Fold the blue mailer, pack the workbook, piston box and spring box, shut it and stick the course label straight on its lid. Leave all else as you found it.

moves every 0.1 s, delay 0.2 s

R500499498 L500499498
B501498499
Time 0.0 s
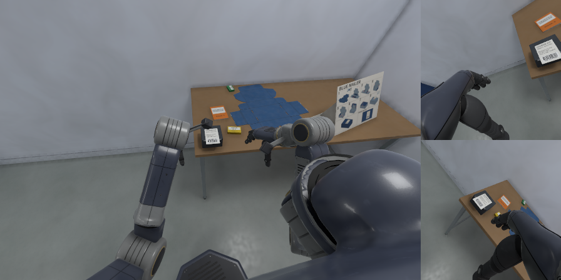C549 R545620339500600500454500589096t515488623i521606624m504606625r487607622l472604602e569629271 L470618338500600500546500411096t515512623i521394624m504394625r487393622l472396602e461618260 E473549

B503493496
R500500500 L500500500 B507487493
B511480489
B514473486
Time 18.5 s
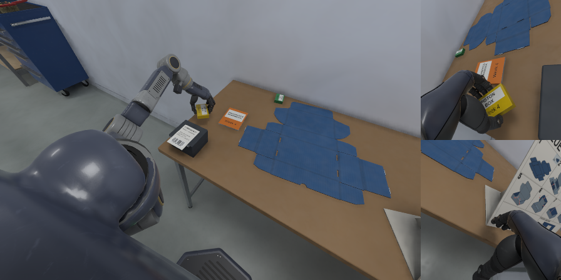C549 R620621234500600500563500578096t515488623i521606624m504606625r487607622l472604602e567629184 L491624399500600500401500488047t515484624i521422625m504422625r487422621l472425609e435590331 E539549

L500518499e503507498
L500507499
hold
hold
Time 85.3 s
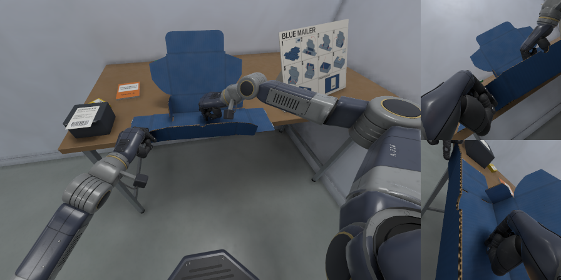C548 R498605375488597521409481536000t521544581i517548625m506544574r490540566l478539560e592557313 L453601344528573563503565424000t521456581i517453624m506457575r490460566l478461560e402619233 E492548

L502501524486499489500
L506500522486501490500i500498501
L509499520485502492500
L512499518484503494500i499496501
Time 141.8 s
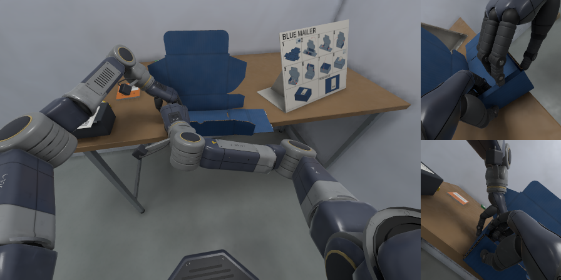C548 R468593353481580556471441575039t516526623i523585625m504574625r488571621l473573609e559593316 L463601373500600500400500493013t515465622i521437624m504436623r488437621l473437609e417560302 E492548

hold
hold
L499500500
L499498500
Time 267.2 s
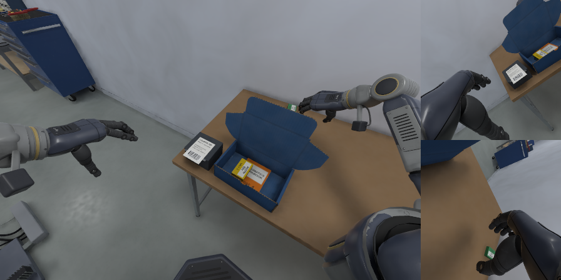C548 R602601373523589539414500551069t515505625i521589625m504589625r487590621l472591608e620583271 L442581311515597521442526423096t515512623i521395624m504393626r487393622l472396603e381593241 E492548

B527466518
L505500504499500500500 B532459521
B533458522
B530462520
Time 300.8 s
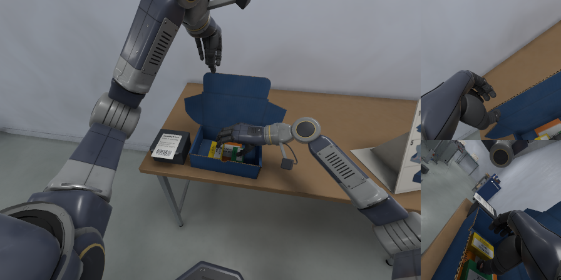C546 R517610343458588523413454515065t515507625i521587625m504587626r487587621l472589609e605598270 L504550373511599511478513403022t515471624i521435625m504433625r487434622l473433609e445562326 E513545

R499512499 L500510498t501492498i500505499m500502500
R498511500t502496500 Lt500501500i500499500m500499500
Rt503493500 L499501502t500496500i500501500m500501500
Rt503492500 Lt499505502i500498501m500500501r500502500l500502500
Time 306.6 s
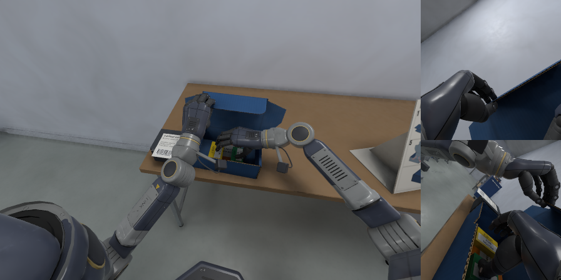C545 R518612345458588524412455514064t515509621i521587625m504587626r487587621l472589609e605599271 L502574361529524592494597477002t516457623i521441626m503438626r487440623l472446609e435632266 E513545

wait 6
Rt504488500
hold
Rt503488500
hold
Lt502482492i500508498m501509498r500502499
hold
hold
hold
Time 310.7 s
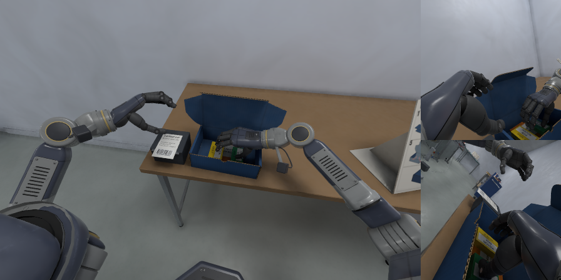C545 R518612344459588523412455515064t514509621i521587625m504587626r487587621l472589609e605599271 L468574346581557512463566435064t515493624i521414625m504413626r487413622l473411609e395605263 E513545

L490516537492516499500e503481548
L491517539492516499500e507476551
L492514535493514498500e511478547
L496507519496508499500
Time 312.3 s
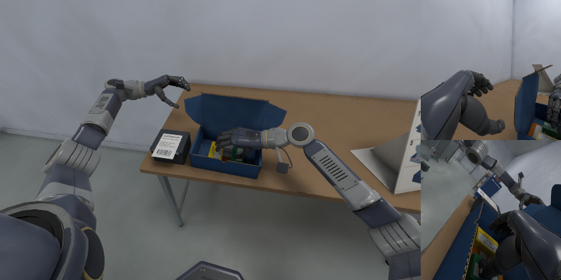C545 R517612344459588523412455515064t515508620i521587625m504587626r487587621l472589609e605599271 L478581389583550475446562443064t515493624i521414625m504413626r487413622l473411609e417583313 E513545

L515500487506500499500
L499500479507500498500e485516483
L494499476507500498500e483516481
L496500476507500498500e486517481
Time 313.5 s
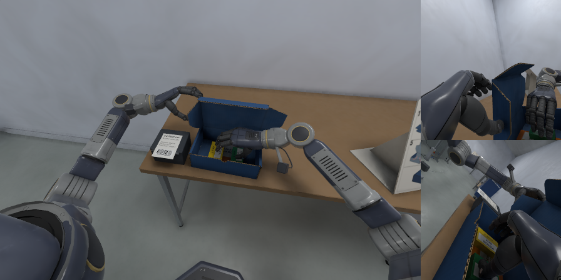C545 R518612344459588523412455515064t515508620i521587625m504587626r487587621l472589609e605599271 L491582367585550484448573456067t515495624i521413625m504413626r487413622l473411609e411602298 E513545

L513499500t503499501
L505499499t502498501i500500501
Lt502497501
Lt502500501
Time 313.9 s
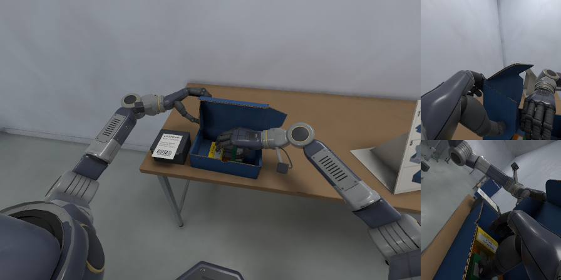C545 R518612344459588523412455515064t515508620i521587625m504587626r487587621l472589609e605599271 L496582367585550481448571452068t515496625i521413626m504413626r487413622l473411609e411600299 E513545

Lt501495500i500504500m500501500r500506500l500506500
Lt500492500i500505500m500502500
hold
hold
L501500500i500505500m500501500r500501500l500501500
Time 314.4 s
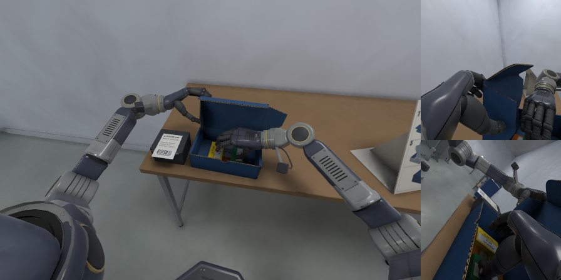C545 R518612344459588523412455515064t515508620i521587625m504587626r487587621l472589609e605599271 L496582367585550481448571452064t515494625i521414626m504414626r487418622l473417609e411600299 E513545

Lm500501500
hold
Lt501494500m500502500r500501500
Lt501495500l500501500
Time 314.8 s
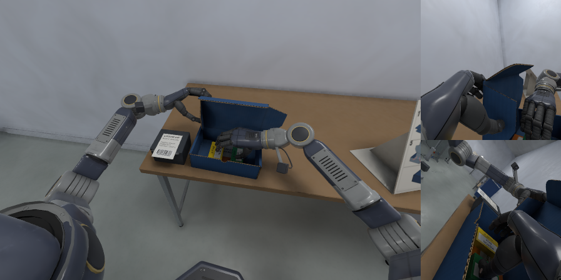C545 R518612344459588523412455515064t515508620i521587625m504587626r487587621l472589609e605599271 L496582367585550481448571452062t515492625i521415626m504416626r487419622l473418609e411600299 E513545

Lt500497500m500501500r500501500
Lt500499500i500503500r500501500
Lm500499500
Lt500499500i500502500
Lt500499500
Lt500499500
L497500501499500501500t500500499
L486499508497500501500
L476498514495500501500
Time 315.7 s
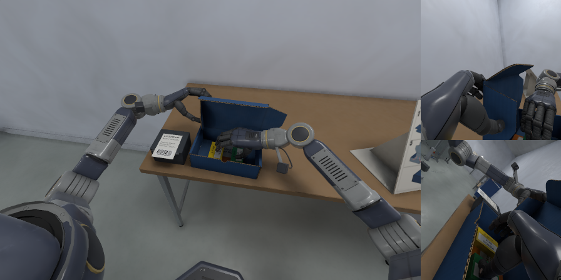C545 R517612344458588523412455515064t515508620i521587625m504587626r487587621l472589609e605599271 L495582368584550481447570452062t515493624i521415626m504416626r488421622l473419609e411600299 E513545

L471498518493500501500t500500501i500501500
L469499514493499502500t500499501i500498500m500498500r500492500l500492500e493485505
L463500497495499503500t500500501i500497500m500497500e483491491
R500505498501501500500 L458501480497498503500e477500477
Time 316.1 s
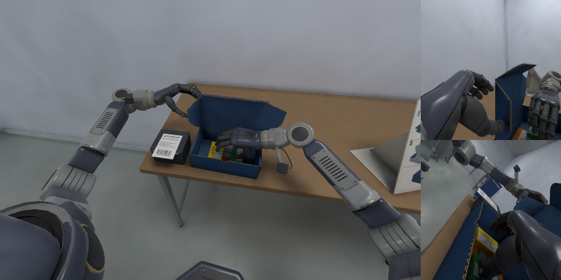C545 R517612344458588523412455515064t515509620i521587625m504587626r487587621l472589609e605599271 L483582374584550477446564445062t515493624i521416626m504416626r488419622l473416609e409594302 E513545

R499496496503505494500 L457501473498498503500e477504470
R498486494505509489500 L463502470499497504500e479505468
R498478492507511488500t501494500 L479504464503495510500e479506463
R501475489507510488500t498507503 L495506458508493515500e480505458
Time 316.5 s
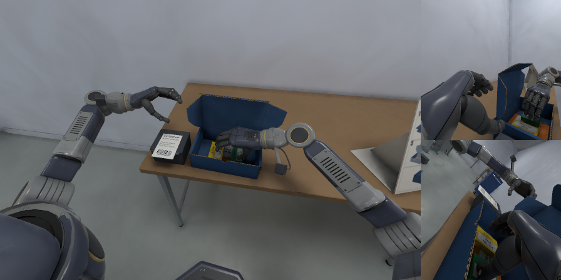C545 R517608343472591531409465521074t517498621i521587625m504587626r487587621l472589609e608593271 L463583361581555480445558440064t515493625i521414626m504413626r488413622l473411609e399596288 E513545

R507476484506508490500t498510503 L503507455510492517500
R513479479503506494500 L507507456510492518500
R522482476499504500500t499504501 L513508460511492518500
R529486477496503506500 L519509466509492518500t500505500i500495500m500495500r500495500l500496499e489492470
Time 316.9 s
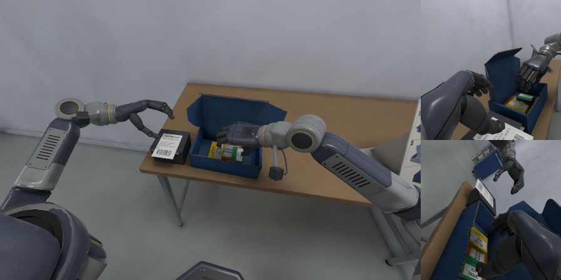C545 R522598336487591540408474530065t516507624i521587625m504587626r487587621l472589609e614581271 L464587344565576499438551441064t515493625i521414626m504413626r488413622l473411609e391598269 E513545

R530490485493503511500 L526509476503489517500e486477487
R530493492491503514500 L532509486498487516500e484463508
R530494495490503515500 L538510495496486516500e487451534
R529494495490504515500 L542510499496486516500e499447558
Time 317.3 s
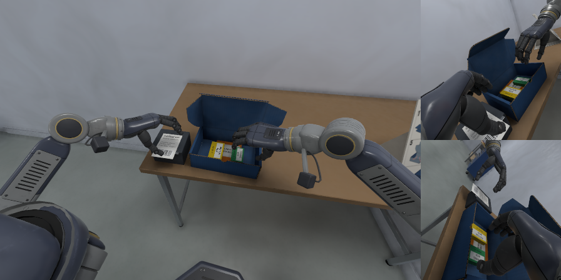C545 R535594330473591530415463538065t515507624i521587625m504587626r487587621l472589609e620587257 L475592336541591510438536431074t515497625i521409626m504409626r488408622l473407608e385589263 E513545

R529494495490504515500 L544509500496486516500
R530493495490504516500 L544509501496485515500
R530493496490504515500e498513482 L544509502497484515500
R528494498491504515500e499509485 L539507502498486513500
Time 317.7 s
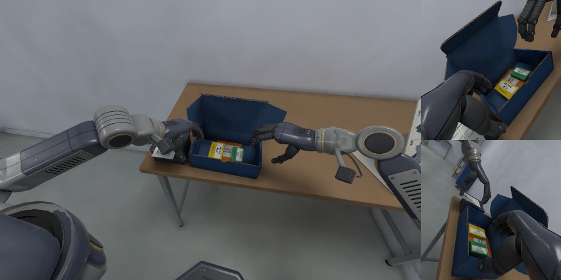C545 R545591328456587520427452548065t515507624i521587625m504587626r487587621l472589609e620595246 L491597336518598510446519418074t515498625i521409626m504408626r488408622l473407608e391567293 E513545

R527494501491505515500 L522503500499492507500
R525493505492506515500
R522492508492506515500
R522492511492507515500 L498500499500500500500
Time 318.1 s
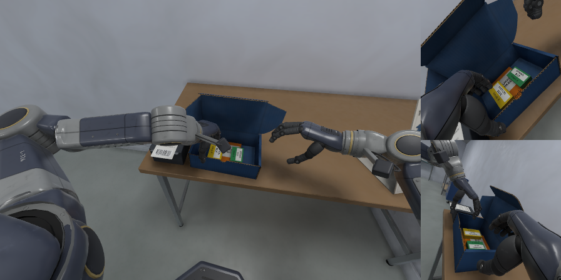C545 R557588328437577513444443560065t515507624i521587625m504587626r487587621l472589609e618599241 L501599336505599509455511411074t515498625i521409626m504408626r488408622l473407608e407558311 E513545

R522493514493508515500
R523493514493508515500
R522493513493507515500e499500502
R519493512494506513500e500499502
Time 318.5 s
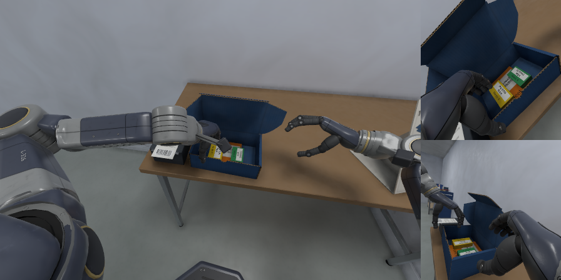C545 R567584334422562513465440572065t515507624i521587625m504587626r487587621l472589609e616602241 L501599336505599509455510411074t515498625i521409626m504408626r488408622l473407608e407558311 E513545

R510496506496504507500
R502499501
hold
hold
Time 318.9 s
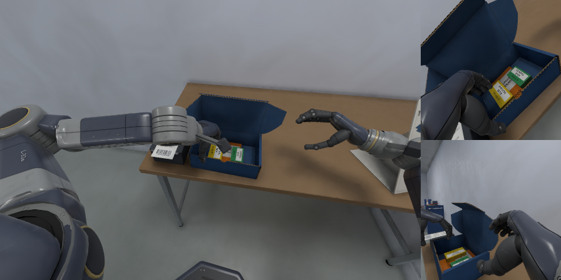C545 R572582338416552514477442578065t515507624i521587625m504587626r487587621l472589609e617602241 L501599336505599509455510411074t515498625i521409626m504408626r488408622l473407608e407558311 E513545

hold
hold
R498499499
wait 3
R501498521501500500500 L502518501
R503498544501499501500 L503535503
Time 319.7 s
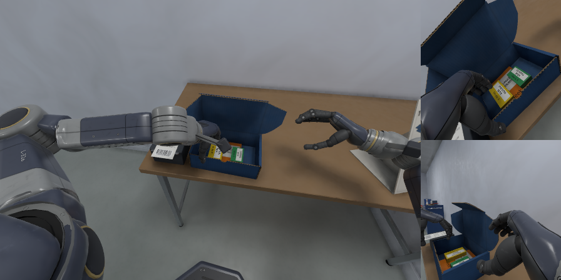C545 R571582338416553514477442578065t515507624i521587625m504587626r487587621l472589609e617602241 L501599336505599509455510411074t515498625i521409626m504408626r488408622l473407608e407558311 E513545

R503498553e496478550 L503537504e503520501
R502497552501499501500e492477548 L502531503e502515500
R493496543503499501500e487482542 L501523500e501513500
R482496534504499500500 L500515499
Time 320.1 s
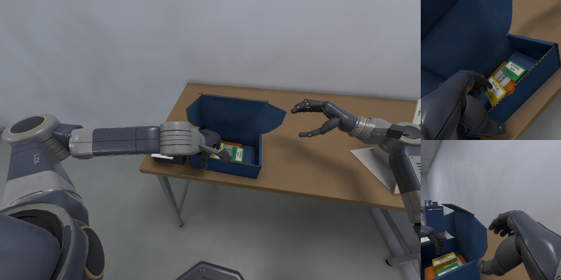C545 R573582356415551513476441577065t515507624i521587625m504587626r487587621l472589609e614594260 L502613338505599509455510411074t515498625i521409626m504408626r488408622l473407608e409566312 E513545

R473497524505499499500 L499507498
R469498513506499500500 L499506498
R478500497506500499500
R490500483507501498500
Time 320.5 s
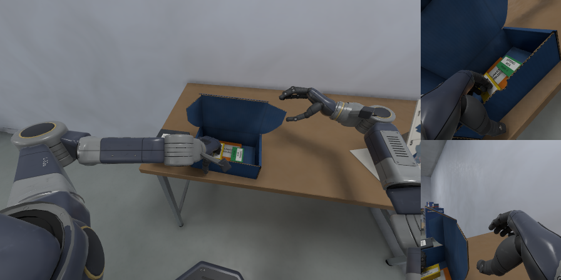C545 R564581370415550514474436572065t515507624i521587625m504587626r487587621l472589609e608592272 L503617338505599511455512411075t515498625i521408626m504407624r488408622l473407608e409569312 E513545

R496500477508501499500e505516479 Li501500499
R495500476508500499500e504515480
R491501477507499498500e501515482 Lm500501502
R488502479506500499500e499515484
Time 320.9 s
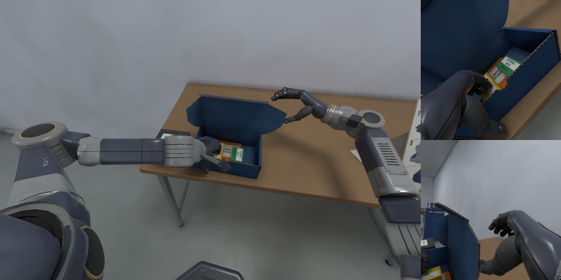C545 R559581364416550520473429565064t514508624i521587625m504587626r487587621l472589609e609599264 L503617339506599512455513411075t515498625i521409625m504408624r488408622l473407608e409569312 E513545

R485503481505500499500t503498500
R482504484504499499500 Li499500501m501500502
R479504491500499500500t504497501
R478502497496500501500t505496501
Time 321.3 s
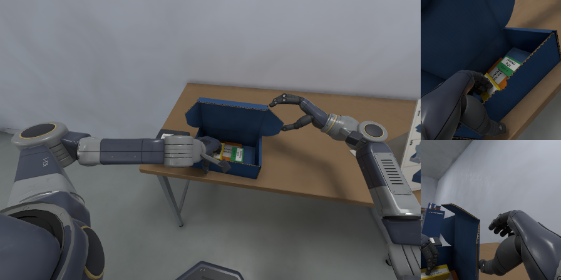C545 R554582355417550525472424558063t512509624i521587625m504587626r487587621l472589609e608605258 L503617339506599512455513411074t515498625i522408625m504408625r488408622l473407608e408569312 E513545

R477500503494500502500
R478499507493500502500
R486498506t501503500i500498500m500499500r500494500l500495500
Rt500510499i500495500m500497499
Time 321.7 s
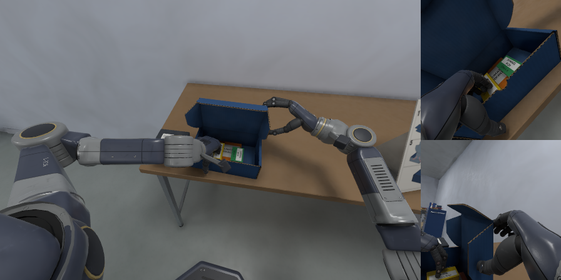C545 R545582355416550522472427562068t515505625i520587625m504587626r487587621l472589609e607605260 L503617339506599512456513411074t515498625i521408626m504408625r488408622l473407608e409569312 E513545

hold
Rt501507500i501496500m500499500
Rt501506500i501494500m500497500r500497500l500496500
Rr500496500
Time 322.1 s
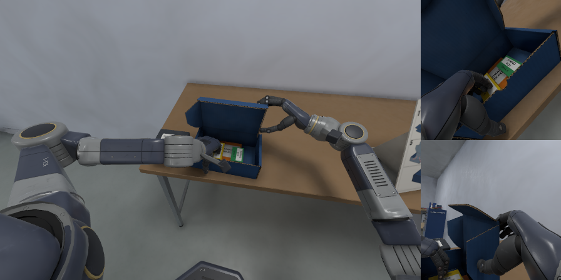C545 R543582356416550521473428564061t515510624i520586625m504584625r487582621l473584609e607605260 L503617339506599512456513411074t515498625i521408626m504408625r488408622l473407608e409569312 E513545

Rt501504500 Lm500499502
Rt501503500
Rt501502500i500496500
Rt501501500i500497500
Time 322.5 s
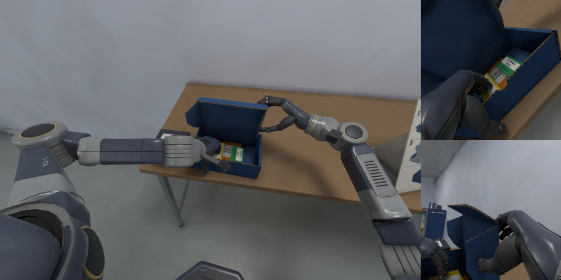C545 R543582356416550521473428564059t515509624i521584625m504582625r487578622l473580609e607605260 L503617339506599512456513411075t515498625i521408626m504408625r488408622l473407608e409569312 E513545

Rm500501500
Rt500501500i500498500
hold
hold
Rt501501500
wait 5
R513500500497500501500t500501500e506494499
R527499502494500502500
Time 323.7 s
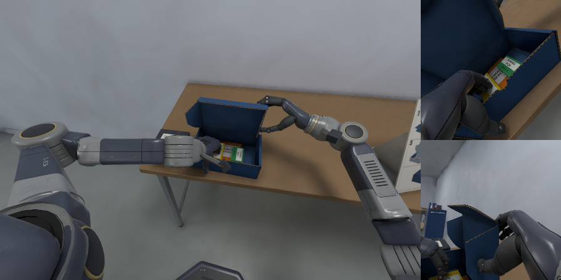C545 R543582356416550521473428564060t515508624i520585625m504582625r487578622l473580609e607605260 L503617339506599512456513411075t515498625i521408626m504408625r488408622l473407608e409569312 E513545

R533498506494500502500
R530497509494500501500 L499506499
R518498506496500501500t500498500i501503500m500504500r500509500l500506500 Lm501499501
R506499502l500509500 L499503498
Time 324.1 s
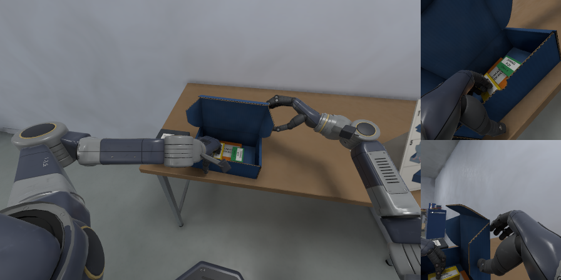C545 R554582358415550516474433570059t515509624i520583625m504582625r487578622l473580609e610600261 L503617339506599512455513411075t515498625i521408626m504408626r488408622l473407608e409569312 E513545

Ri500503500r500508500 L498489497
L497471496e499480501
L496460495m500501500e498473501
Re502499500 L493460494500501499500t500498500i500503500m499502499r500503500l500503501
